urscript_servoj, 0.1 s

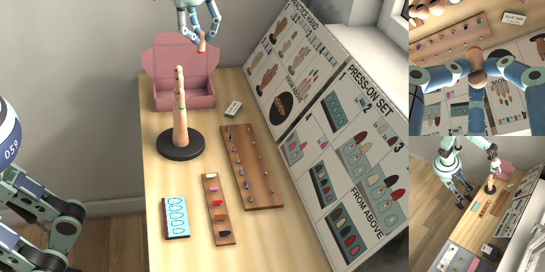R joints -16 14 94 -4 50 -33, 512 145 306, 21 6 -98, 61 77 18, 15, tips 0 -15 146, 13 8 146, -14 8 145. Torso joints 228. Camera 586 -786 747, -5 78 -62, 100 8 2
servoj([-0.2820, 0.2523, 1.6370, -0.0669, 0.8655, -0.5826])
rq_move(228)
set_thumb([0.000, -0.015, 0.146])
set_index([0.013, 0.008, 0.146])
set_middle([-0.014, 0.008, 0.145])
set_torso([0.228])

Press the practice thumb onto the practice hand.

servoj([-0.3269, 0.1757, 1.7602, -0.0882, 0.8298, -0.5249])
rq_move(254)
set_thumb([0.000, -0.004, 0.140])
set_index([-0.001, -0.001, 0.138])
set_middle([-0.001, 0.000, 0.138])
